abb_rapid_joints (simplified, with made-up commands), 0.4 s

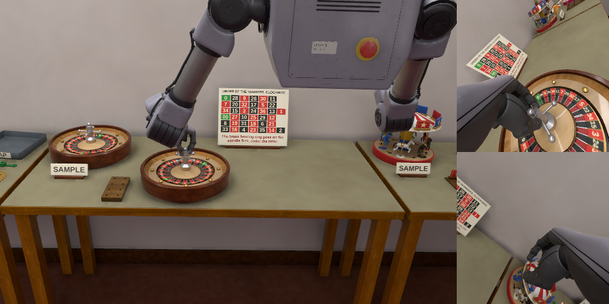R joints 22 8 122 0 -98 0, 532 -329 439, 15 -14 -98, 99 -3 16, 10, tips 15 29 124, 22 64 126, 5 44 74, -11 40 66, -27 38 59. L joints 1 27 90 55 -67 -54, 448 364 129, 1 1 -100, -67 74 1, 17, tips 14 -30 124, 22 -62 126, 5 -62 125, -12 -42 56, -28 -40 51. Torso joints 658. Base. Camera -889 249 764, 90 -3 -43, -2 -100 3
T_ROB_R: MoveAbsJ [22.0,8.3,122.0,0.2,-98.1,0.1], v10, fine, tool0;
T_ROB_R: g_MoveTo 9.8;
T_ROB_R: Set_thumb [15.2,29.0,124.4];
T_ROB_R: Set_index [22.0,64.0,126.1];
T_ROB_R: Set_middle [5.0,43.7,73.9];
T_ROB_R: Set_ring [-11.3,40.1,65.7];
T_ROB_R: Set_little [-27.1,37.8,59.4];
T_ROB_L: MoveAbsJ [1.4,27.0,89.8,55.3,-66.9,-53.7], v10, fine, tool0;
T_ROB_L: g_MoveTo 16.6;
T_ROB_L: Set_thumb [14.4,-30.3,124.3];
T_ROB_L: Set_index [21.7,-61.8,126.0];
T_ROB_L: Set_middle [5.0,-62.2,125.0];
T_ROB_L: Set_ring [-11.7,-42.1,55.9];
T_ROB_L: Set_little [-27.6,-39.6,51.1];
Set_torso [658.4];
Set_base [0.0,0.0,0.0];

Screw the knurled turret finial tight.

T_ROB_R: MoveAbsJ [22.1,8.3,122.0,0.3,-98.1,0.2], v10, fine, tool0;
T_ROB_L: MoveAbsJ [20.5,23.0,66.8,57.1,-98.0,-102.8], v300, fine, tool0;
T_ROB_L: g_MoveTo 1.7;
T_ROB_L: Set_thumb [17.7,-58.0,113.3];
T_ROB_L: Set_index [20.8,-44.9,120.0];
T_ROB_L: Set_middle [5.0,-49.2,119.2];
T_ROB_L: Set_ring [-11.5,-41.6,56.0];
T_ROB_L: Set_little [-27.4,-39.7,51.0];
Set_base [0.1,0.2,0.0];
